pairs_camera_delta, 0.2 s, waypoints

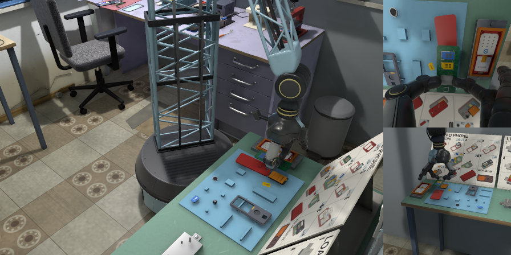R 269 106 1059, 1 82 58, 64 -45 62, 20, tips 0 -24 158, 30 115 164, 0 20 160, -30 115 164. Camera 798, 0 -79 -61

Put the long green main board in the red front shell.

position x=+21 y=-27 z=+38 rotation rx=+0.0 ry=+0.5 rz=-0.8 grip=-3 thumb thumb_x=+0 thumb_y=+1 thumb_z=-1 index index_x=+0 index_y=+0 index_z=+0 middle middle_x=+0 middle_y=-2 middle_z=-1 ring ring_x=+0 ring_y=+0 ring_z=+0
